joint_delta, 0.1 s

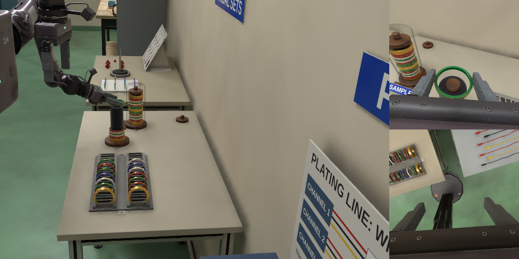R joints -16 147 60 118 -80 60 162, 348 -141 548, 0 0 -100, 0 -100 0, 110. L joints 42 105 -121 101 53 -17 -82, 313 647 196, 82 41 -41, 45 -89 0, 68. Torso joints 921. Base. Camera 736 -1193 858, -4 92 -39, 100 6 5

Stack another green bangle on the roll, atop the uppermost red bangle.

R500501500499500500500500 L500491495491504497504492 B500500500
